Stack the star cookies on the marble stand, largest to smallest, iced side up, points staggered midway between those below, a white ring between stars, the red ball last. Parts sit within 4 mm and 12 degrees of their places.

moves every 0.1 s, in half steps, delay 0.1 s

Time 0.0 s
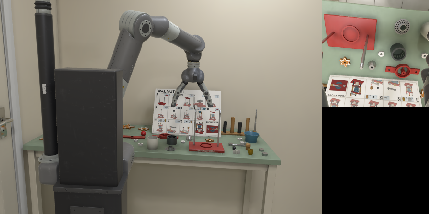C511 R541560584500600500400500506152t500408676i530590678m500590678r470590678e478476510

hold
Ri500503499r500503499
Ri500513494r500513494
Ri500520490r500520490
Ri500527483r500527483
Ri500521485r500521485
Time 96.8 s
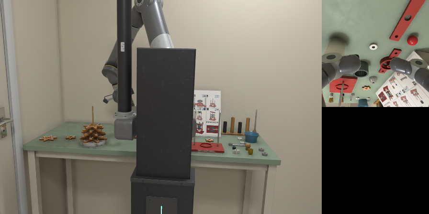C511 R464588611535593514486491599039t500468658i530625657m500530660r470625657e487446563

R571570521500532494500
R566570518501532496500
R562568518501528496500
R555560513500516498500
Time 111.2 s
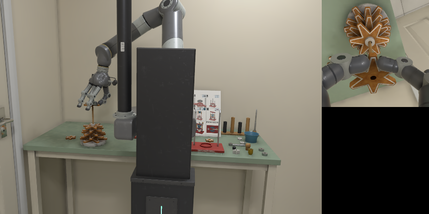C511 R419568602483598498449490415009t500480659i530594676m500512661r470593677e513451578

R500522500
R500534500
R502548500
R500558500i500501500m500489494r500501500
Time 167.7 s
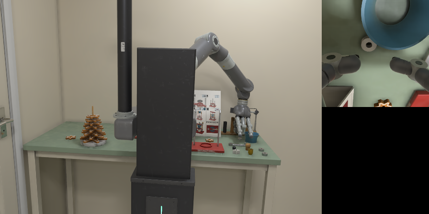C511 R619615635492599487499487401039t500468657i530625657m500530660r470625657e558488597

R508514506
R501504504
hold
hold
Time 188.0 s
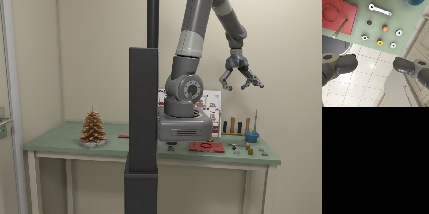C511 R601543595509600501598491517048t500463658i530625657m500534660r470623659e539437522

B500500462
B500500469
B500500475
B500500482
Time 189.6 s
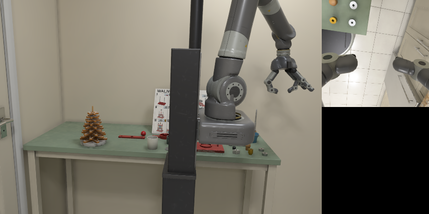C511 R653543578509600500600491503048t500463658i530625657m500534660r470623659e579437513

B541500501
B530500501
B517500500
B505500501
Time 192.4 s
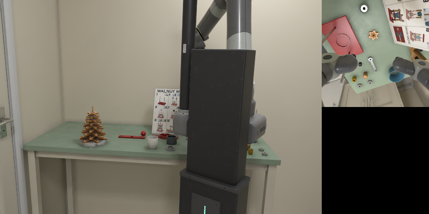C511 R552543628505600508545491589048t500463658i530625657m500534660r470623659e576437535

R502500500 B500500547
B500500540
B500500533
B500500526
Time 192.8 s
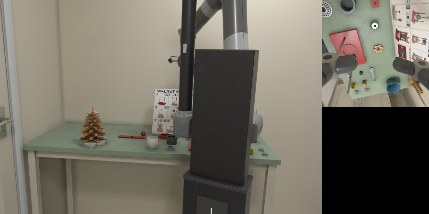C511 R535543625504600509533491594048t500463658i530625657m500534660r470623659e572437536

R502500500 B500500518
R504500501 B500500510
hold
hold
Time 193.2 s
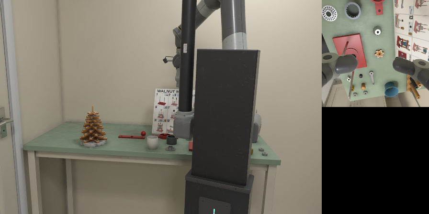C511 R530543623503600509528491596048t500463658i530625657m500534660r470623659e570437536

hold
R512496507t500497506m500508512 B500500500
R527494516500498500500t500489516m500511516
R540494527504490499500t500478516m500520514
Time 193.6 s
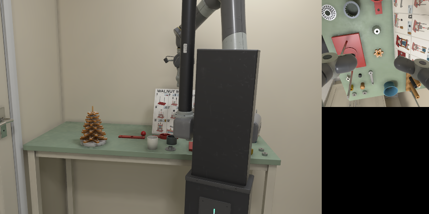C511 R532543625503600509528491596055t500461662i530625657m500540668r470623659e570437536

R548496537506482499500t500473511m500525507
R551498541508474498500t500475504m500522502
R554502544512468497500m500514500
R554504544512468497500
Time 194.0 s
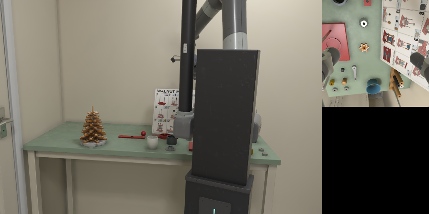C511 R542542633502599514512486598112t500431677i530625657m500567678r470623659e572437537

R554506544512468499500
R554508544513466501500
R554508542513466501500
R556508542513468501500
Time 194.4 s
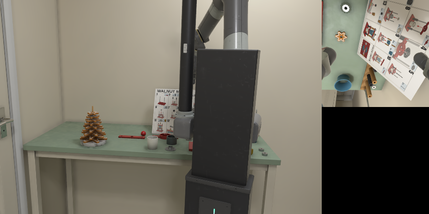C511 R554544643497597523486477596118t500428676i530625657m500570678r470623659e574437538

R556510542513468503500
R557514539513466503500
R559514539511466503500
R561512536512466505500
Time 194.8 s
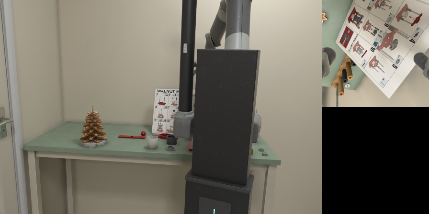C511 R567546652489595530462468587119t500428676i530625657m500570678r470623659e579438542

R560514534512466505500
R562516534512468505500
R564516532510468508500
R565516529510466508500
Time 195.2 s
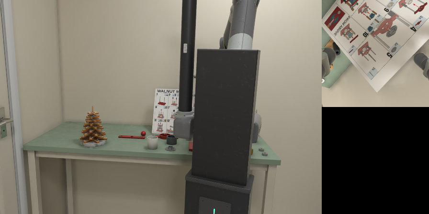C511 R580549660477592533443460572119t500428676i530625657m500570678r470623659e588441549

R564518527508466508500
R566520525509466510500
R566522525509466510500
R567522520507468511500
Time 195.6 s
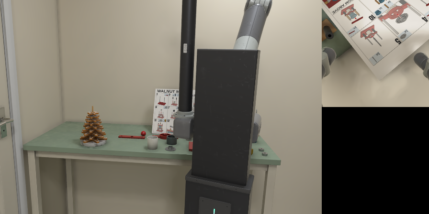C511 R594553666462587530429452551119t500428676i530625657m500570678r470623659e604448556

R566524518507468511500
R566526517507466511500
R564528517505466511500
R565532515502468510500
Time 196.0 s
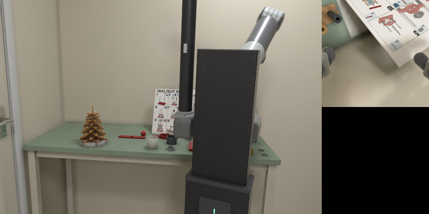C511 R608559670448582523423444529119t500428676i530625657m500570678r470623659e621461564

R565536513502470510500
R568544510502482508500
R572554507
R569566505500500500500
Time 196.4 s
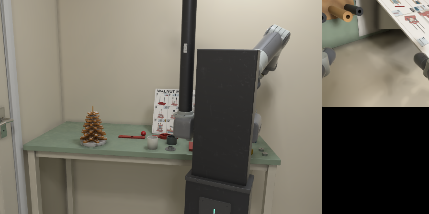C511 R623567672440579514423438514119t500428676i530625657m500570678r470623659e633480574

R565574506
R556584509
R544586510
R527580510
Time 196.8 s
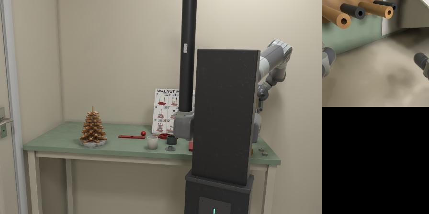C511 R637585674439578514423438514119t500428676i530625657m500570678r470623659e639496579

R513568509
R504550509
R501534506
R500516502
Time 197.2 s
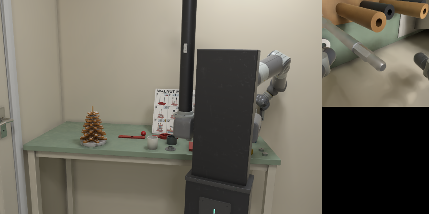C511 R640598676439578514423438514119t500428676i530625657m500570678r470623659e641508583

hold
hold
hold
R502508501499500504500
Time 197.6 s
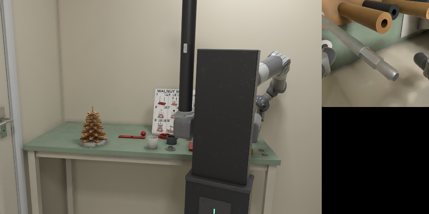C511 R640599676440579514423438514119t500428676i530625657m500570678r470623659e641509583

R504516501500502506500
R502522501499502504500
R500520500
R500516500
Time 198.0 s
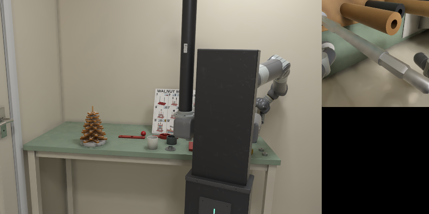C511 R640603676437577514425436515119t500428676i530625657m500570678r470623659e642514584

R502512501
R506508500
R511506501t500497500
R515506502
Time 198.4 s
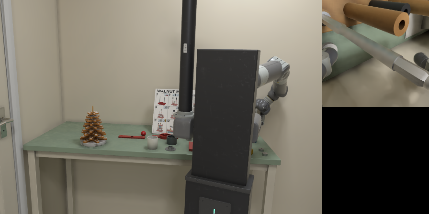C511 R641604676438577514425436515116t500431676i530625657m500570678r470623659e641516585

R517504502t500494500
R515504502t500493499
R513504501t500492499
R509504502t500492499
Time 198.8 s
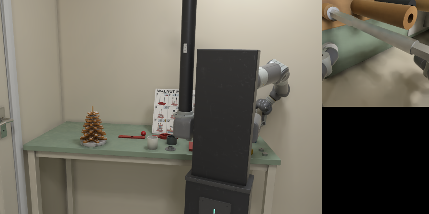C511 R644604677438577514425436515116t500431676i530625657m500570678r470623659e641519586

R504502501t500491499
R502498500
R501494498t500492498
R500486498t500493498
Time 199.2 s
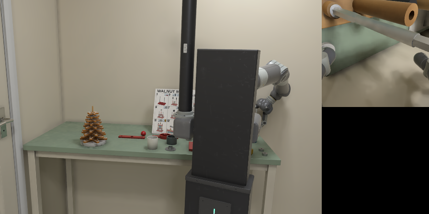C511 R645604677438577514424436515120t500426676i530625657m500570678r470623659e641520586

R500478500t500496499
R500474500t500502500
R500478500t500505501
R498486500
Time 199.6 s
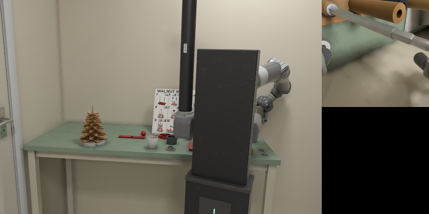C511 R646599677438577514425436515124t500423675i530625657m500570678r470623659e641517586

hold
hold
hold
R501500498t500503500m500495500r500502498
R503500495500500498500t500511500m500488500
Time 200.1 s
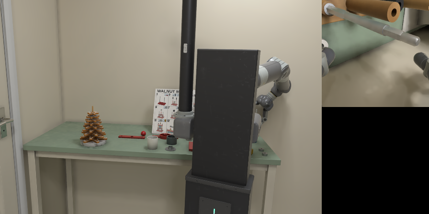C511 R645598677438577514425436515120t500427676i530625657m500570678r470623659e641516585

R503498495499500494500t500511500m500487500
R503498495500500492500t500509500m500488500
R505500495500500490500t500506500m500488500
R509500496497500486500t500506500m500488497
